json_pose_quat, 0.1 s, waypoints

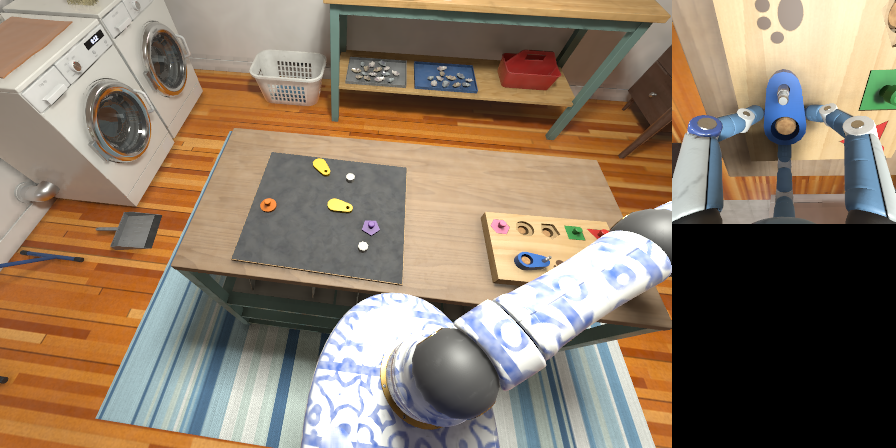R 394 -531 55, 1 3 -100, 86 -51 -1, 53, tips 0 -35 146, 31 18 147, -28 17 146. Base. Camera 8 159 777, 52 6 -85, 12 -99 0
{"arm": {"position": [0.394, -0.531, 0.055], "rotation": [0.010, -0.870, -0.493, -0.009], "gripper": 0.053, "thumb": [0.000, -0.035, 0.146], "index": [0.031, 0.018, 0.147], "middle": [-0.028, 0.017, 0.146]}, "base": [0.000, 0.000, 0.000]}

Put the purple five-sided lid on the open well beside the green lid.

{"arm": {"position": [0.393, -0.528, 0.077], "rotation": [0.007, -0.869, -0.495, -0.008], "gripper": 0.054, "middle": [-0.030, 0.018, 0.146]}, "base": [0.000, 0.000, -0.001]}
